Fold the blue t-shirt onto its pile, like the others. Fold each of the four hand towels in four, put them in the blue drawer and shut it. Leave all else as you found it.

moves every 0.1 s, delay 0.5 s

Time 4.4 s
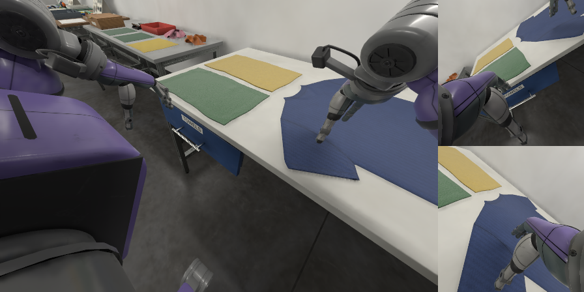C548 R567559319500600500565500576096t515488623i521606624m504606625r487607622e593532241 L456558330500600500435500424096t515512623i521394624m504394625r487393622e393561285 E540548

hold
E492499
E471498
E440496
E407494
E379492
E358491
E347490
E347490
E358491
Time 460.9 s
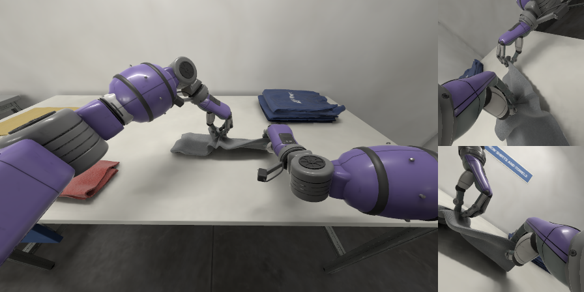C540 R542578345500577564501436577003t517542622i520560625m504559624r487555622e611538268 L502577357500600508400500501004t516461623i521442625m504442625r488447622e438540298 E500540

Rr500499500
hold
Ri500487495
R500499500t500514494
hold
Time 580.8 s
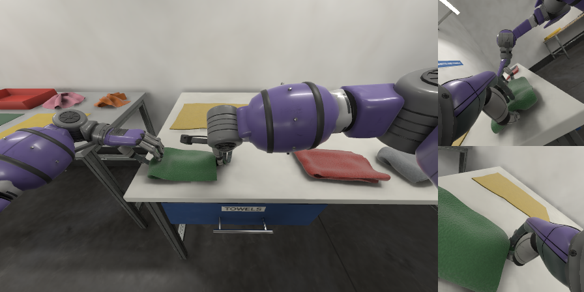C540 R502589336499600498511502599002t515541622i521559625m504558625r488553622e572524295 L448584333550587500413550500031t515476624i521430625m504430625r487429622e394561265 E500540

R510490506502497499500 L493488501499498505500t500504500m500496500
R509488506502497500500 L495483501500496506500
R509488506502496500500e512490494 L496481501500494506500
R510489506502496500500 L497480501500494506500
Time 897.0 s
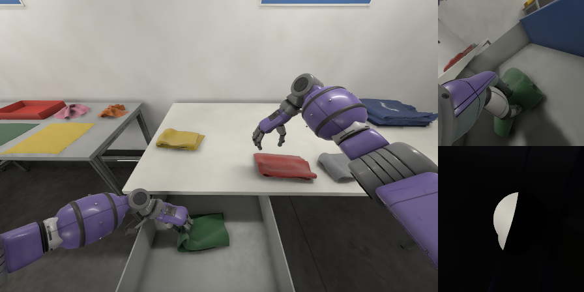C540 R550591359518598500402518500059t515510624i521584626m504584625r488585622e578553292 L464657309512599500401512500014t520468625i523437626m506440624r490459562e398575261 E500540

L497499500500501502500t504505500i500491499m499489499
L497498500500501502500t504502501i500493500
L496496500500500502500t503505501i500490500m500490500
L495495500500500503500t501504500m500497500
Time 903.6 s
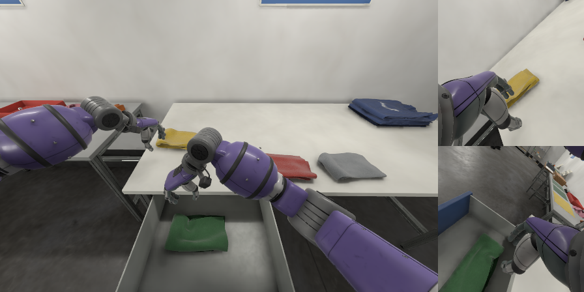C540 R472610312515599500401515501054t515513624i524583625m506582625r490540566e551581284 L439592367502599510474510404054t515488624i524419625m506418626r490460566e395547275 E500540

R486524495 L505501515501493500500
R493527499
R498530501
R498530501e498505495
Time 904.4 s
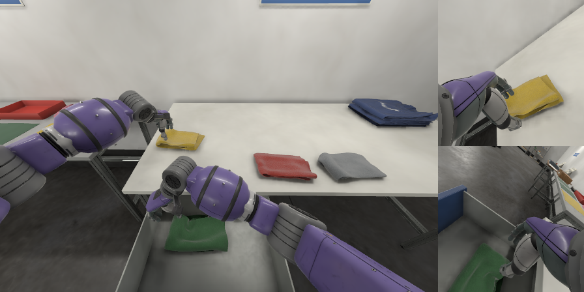C541 R457630307515599499401515500057t515511624i524583625m506583625r490540566e540587279 L444592383500599513499513401054t515488624i524419625m506418626r490460566e408549286 E500540

R498529501e495494505
R498529501e493494504
R499520501e494497502
R500512500
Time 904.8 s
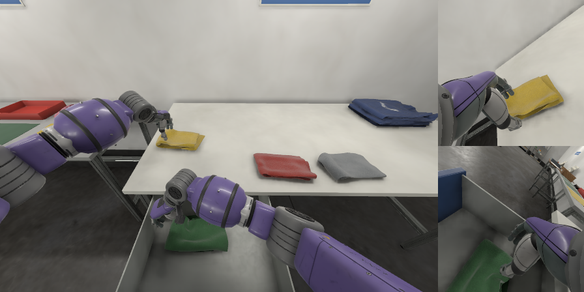C541 R457643307515599499401515501057t515511624i524583625m506583625r490540566e539586279 L444593383500599514499514401054t515488624i524419625m506418626r490460566e408550286 E500540

R500507500
R500507500
R500507500
R500508500
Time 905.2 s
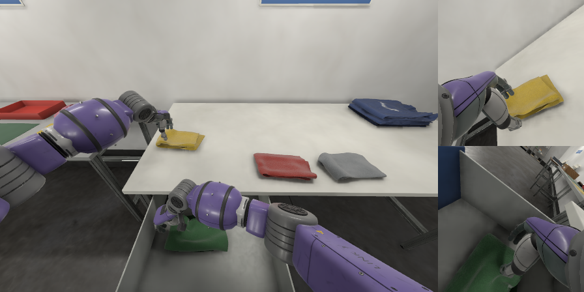C541 R456655308515599500401515501057t515511624i524583625m506583625r490540566e537584281 L444592383500599514499514401054t515488624i524419625m506418626r490460566e408549286 E500540

hold
hold
hold
R501504500500500501500
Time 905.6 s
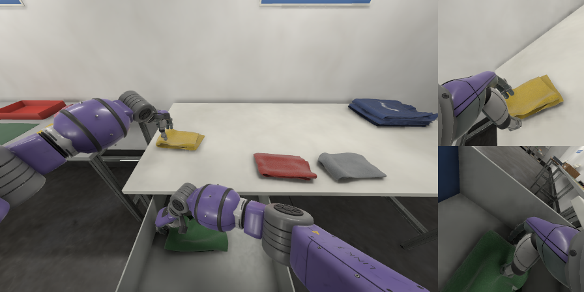C541 R456658308515599500401515501057t515511624i524583625m506583625r490540566e536585280 L444592383500599514499514401054t515488624i524419625m506418626r490460566e408549286 E500540

R501506500500500502500
hold
hold
R503505500t500504500i500499500m500498500
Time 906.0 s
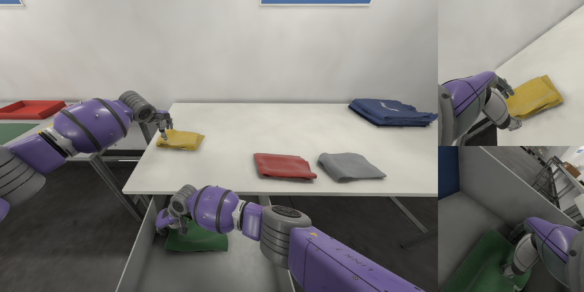C540 R455659308515599500401515501058t515510624i524583625m506583625r490540566e535585279 L444592383500599514499514401054t515488624i524419625m506418626r490460566e408549286 E500540

R504505500t500505500i500498500r500500499
R505505500500500499500t501513500i500494500m500495500r500500497
R506505500t501516499i500492499m500494499
R506505500500500499500t501522497i499489499m500491498r500500497
R505504500500500499500t501519497i499491499m500492498r500500497
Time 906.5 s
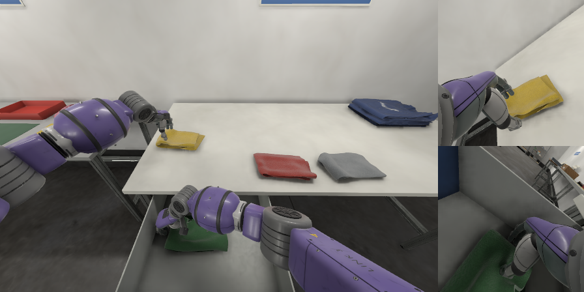C540 R455660308513599500401513501058t515509624i523582625m506583625r490540566e535586279 L444592383500599514499514401054t515488624i524419625m506418626r490460566e408549286 E500540

R503504500500500499500t501520496i499491499m500491499
R503504500500500499500t502518496i500491499m500491499r500500497
R503504499500500499500i500492499m500492499r500500497
R503504499500500499500t502514497i500493499m500493499
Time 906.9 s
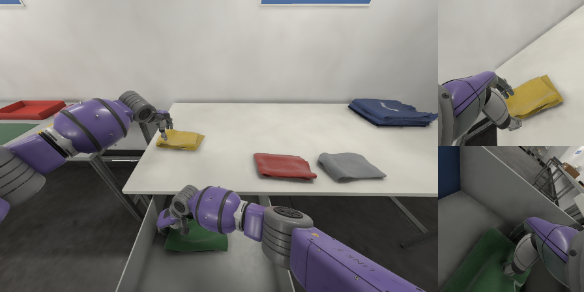C540 R457660308515599500401515501042t515518624i523574625m506576624r490540563e536586279 L444592383500599514499514401054t515488624i524419625m506418626r490460566e408549286 E500540

R503504500499500498500t501513497i500493499m500494499r500501497
R504504500499500497500
R504504499t501513497i499493499m500494500
R505504499500500498500t501513496i499493498m500494499r500501499
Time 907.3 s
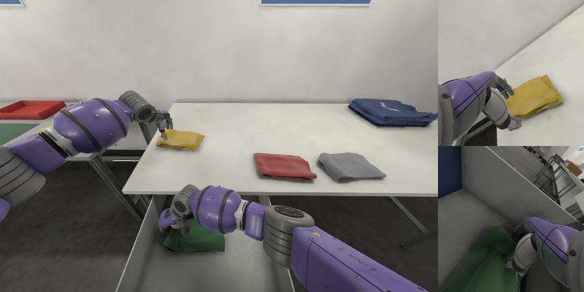C540 R458660308517599500401517501020t515531622i523566624m506567623r490540560e537585280 L444592383500599514499514401054t515488624i524419625m506418626r490460566e408549286 E500540

Rt501514496i499492498m500493499
R505504500500500498500t501515495i499491498m500493498r500502499
R506504500m500493498
R506504500t501515495i499491498m499492498
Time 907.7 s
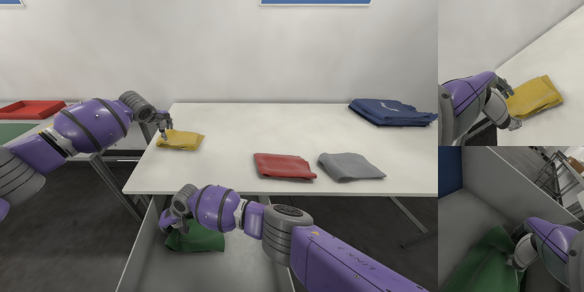C540 R459660308519598499402519501014t516534622i523563624m506564623r490541557e536585280 L444592383500599514499514401054t515488624i524419625m506418626r490460566e408549286 E500540

R505504500500500500500
R504504499500500501500t501516494i499491497
R503504499500500503500i499490497m500492497
R503504500500500503500
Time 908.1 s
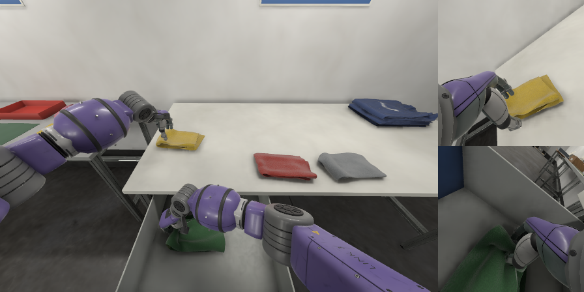C540 R460659308521598500402521501010t516536622i523561624m506562623r490543556e537585280 L444592383500599514499514401054t515488624i524419625m506418626r490460566e408549286 E500540

R503503500500500503500m500492497
R503503500500500503500t501517494
hold
R503504499500500501500i499490497m500491497
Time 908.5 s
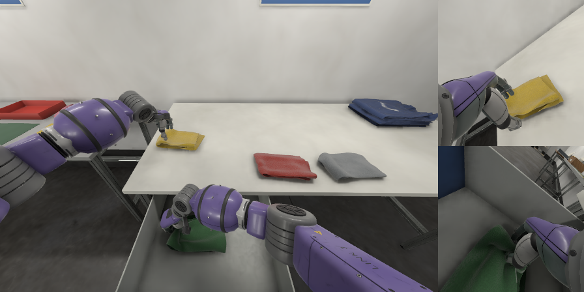C540 R460659308519598500402519501010t516536622i523561625m506561624r490543556e538585280 L444592383500599514499514401054t515488624i524419625m506418626r490460566e408549286 E500540

hold
hold
Rt501517494
hold
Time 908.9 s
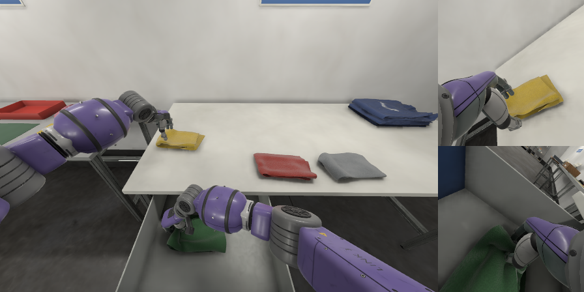C540 R461659308515599500401515501009t516536622i523560625m506561624r490543556e540586280 L444592383500599514499514401054t515488624i524419625m506418626r490460566e408549286 E500540

Rt501518494
Ri498489496
R502503500m499490496
R503495499
R503485499
R503479499t501518493
R502476499i499488496
R502476499
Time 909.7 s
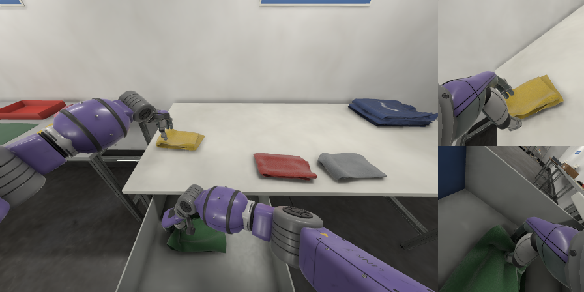C540 R461659308514599500401514501009t517537623i523560625m507561624r490543556e541586280 L444592383500599514499514401054t515488624i524419625m506418626r490460566e408549286 E500540

R502476500499500500500e508490508
R501476500e507490508
R501476498e507491507
R500474498500500501500m499491496
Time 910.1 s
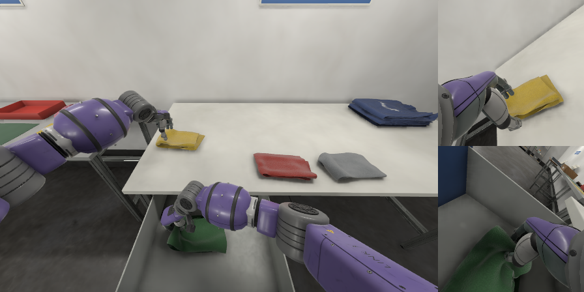C541 R462651308514599500401514501007t517537623i523560625m506559624r490543556e545585281 L444592383500599514499514401054t515488624i524419625m506418626r490460566e408549286 E500540

R499470499500500502500
R498469498500500502500
R498468498499500503500
R499468498
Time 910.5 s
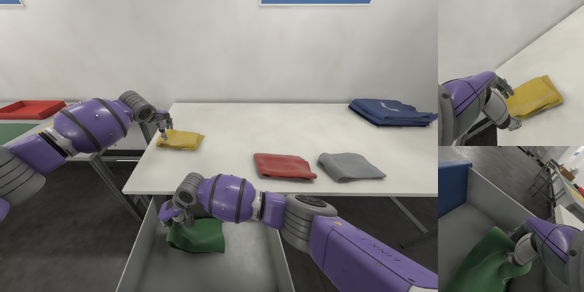C541 R462641307514599500401514501007t517537623i524559625m506559624r490543556e548581285 L444592383500599514499514401054t515488624i524419625m506418626r490460566e408549286 E500540

R498470498500500502500
R494473499500500502500
R490477499500500502500
R488479499500499502500
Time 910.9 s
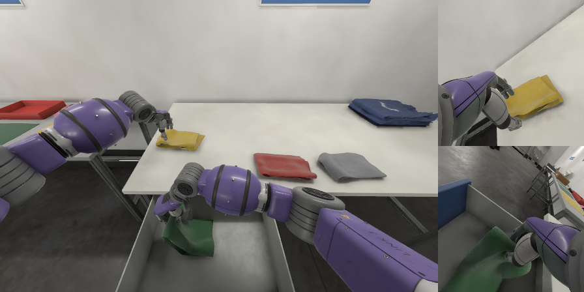C541 R462628306511599500401511501007t517537623i524559625m506559624r490543556e551577287 L444592383500599514499514401054t515488624i524419625m506418626r490460566e408549286 E500540

R488480500500499502500
R489480500
R488479499499500502500e492489506
R489480499500500502500
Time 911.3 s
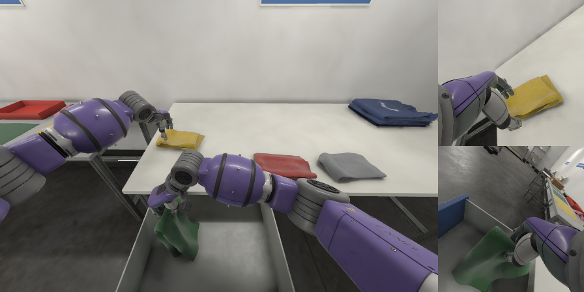C541 R459616306508600500400508501007t517537623i524559625m506559624r490543556e551574289 L444592383500599514499514401054t515488624i524419625m506418626r490460566e408549286 E500540

R490481500500500502500
R493488500
hold
hold
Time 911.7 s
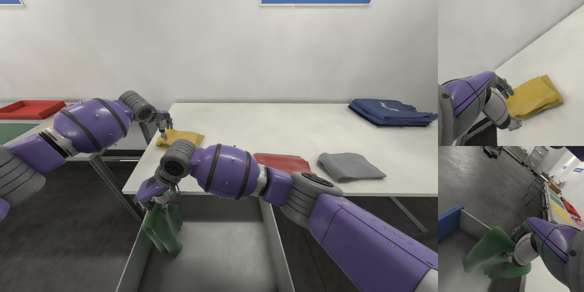C541 R454608306505600500400505500007t517537623i524559625m506559624r490543556e547570292 L444592383500599514499514401054t515488624i524419625m506418626r490460566e408549286 E500540

hold
hold
hold
R502507501500500501500
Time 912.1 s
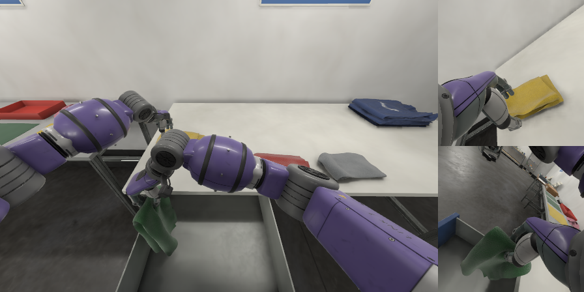C541 R451602306504600500400504500007t517537623i524559625m506559624r490543556e544568293 L444592383500599514499514401054t515488624i524419625m506418626r490460566e408549286 E500540

R503514502
R504518503500500501500
R503518503500500502500
R504518503500500502500
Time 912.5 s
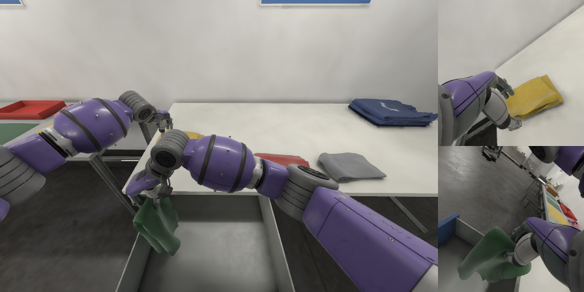C541 R451602306503600500400503500007t517537623i524559625m506559624r490543556e544568293 L444592383500599514499514401054t515488624i524419625m506418626r490460566e408549286 E500540

R505517502500500502500
R510516502
R515514502500501501500
R519513501500500502500
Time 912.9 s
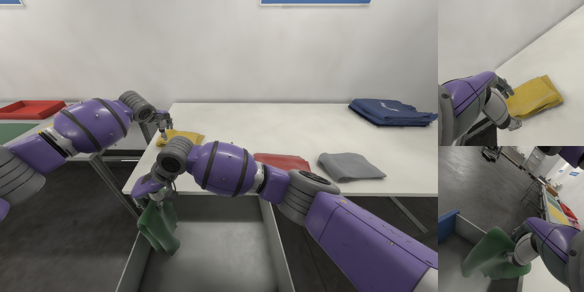C541 R452609307502600499400502500007t517537623i524559625m506559624r490543556e547571291 L444592383500599514499514401054t515488624i524419625m506418626r490460566e408549286 E500540

R519513501
R519513501500500501500
R518513501
R519513502500500501500
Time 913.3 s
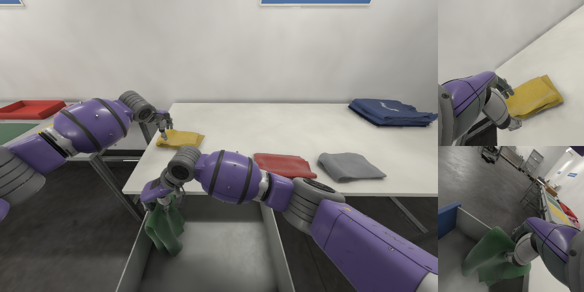C541 R457616308500600500400500501007t517537623i524559625m506559624r490543556e551575289 L444592383500599514499514401054t515488624i524419625m506418626r490460566e408549286 E500540

R520513501
R520513501500500501500
R520513501500500501500
R520513501500500501500
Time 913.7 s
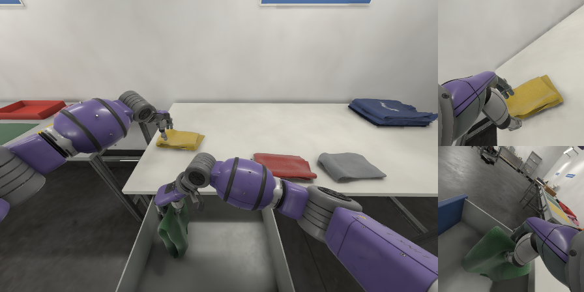C541 R464622308498600500400498501007t517537623i524560625m506559624r490543556e559578286 L444592383500599514499514401054t515488624i524419625m506418626r490460566e408549286 E500540

R520513501500500502500e518501493
R520513501
R521513501500500501500
R521513501500500501500
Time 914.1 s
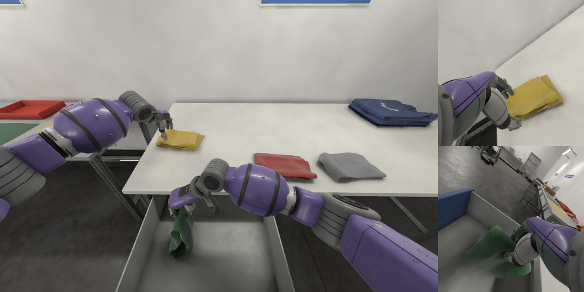C541 R473627308496600500400496501007t517537623i524560625m506559624r490543556e567581282 L444592383500599514499514401054t515488624i524419625m506418626r490460566e408549286 E500540

R521513501
R520513501500500501500
R520513501500500502500
R519513501
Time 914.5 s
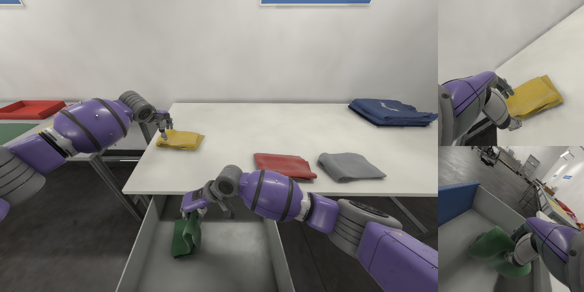C541 R482633309494600500400494501007t517537623i524560625m506559624r490543556e574581279 L444592383500599514499514401054t515488624i524419625m506418626r490460566e408549286 E500540

R519512501500500501500
R519512501500500501500
R519512500
R519512500500500501500
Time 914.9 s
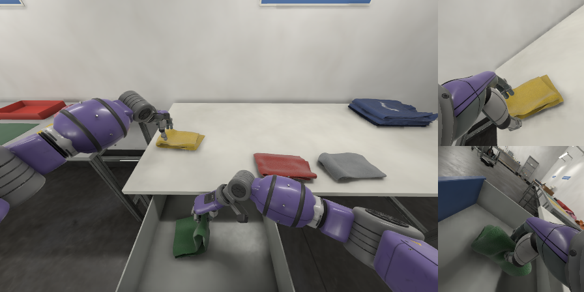C541 R489638309493600500400493500007t517537623i524560625m506559624r490543556e579582276 L444592383500599514499514401054t515488624i524419625m506418626r490460566e408549286 E500540

R519512500500500502500
R519512500
R518511500500500501500
R518511500500500502500
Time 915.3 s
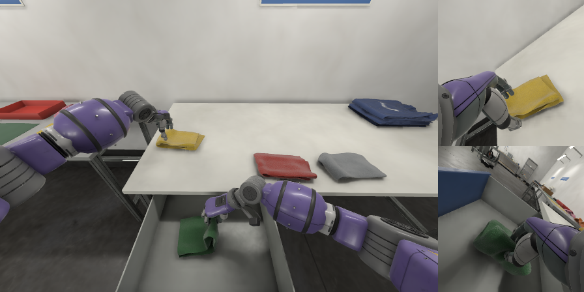C541 R497643310491600500400491500007t517537623i524560625m506559624r490543556e584583271 L444592383500599514499514401054t515488624i524419625m506418626r490460566e408549286 E500540

R517511500
R518512500500500501500
R518510500500500501500
R515510500
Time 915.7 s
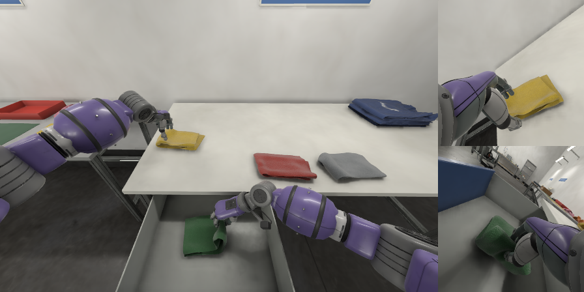C541 R505648309489599500401489501007t517537623i524560625m506559624r490543556e588583267 L444592383500599514499514401054t515488624i524419625m506418626r490460566e408549286 E500540

R513509500
R512509500
R511509500
R507506500
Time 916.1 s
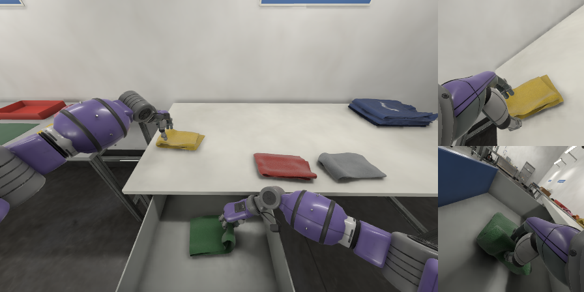C541 R514653310487599500401487501007t517538623i524560625m506559624r490543556e592584263 L444592383500599514499514401054t515488624i524419625m506418626r490460566e408549286 E500540

hold
R501501500500500500500
hold
R500501500
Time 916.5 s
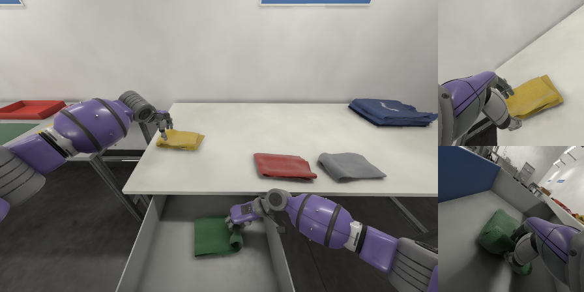C541 R519657310486599500401486501007t517537623i524560625m506559624r490543556e593585261 L444592383500599514499514401054t515488624i524419625m506418626r490460566e408549286 E500540

Rm500491496
R501500500t500516494i498490496
R502500500500500499500t500515495i498490497m500492497e503496503
R503500500500500498500t500510497i498493498m500495498r500499502e503495503 Le499497500
R503499500500500498500t499501500i499499500m500500499r500497506
